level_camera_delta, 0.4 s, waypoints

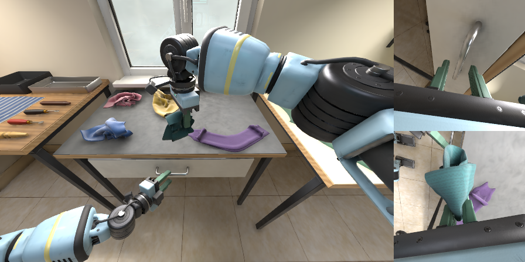R -38 283 347, 0 100 0, -44 0 90, 11. L -123 527 274, 47 30 83, 0 -94 34, 38. Base. Head 0 43. Camera 610, 0 68 73, 100 0 0

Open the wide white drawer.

R500500500500500500494 L506504511 B500500500
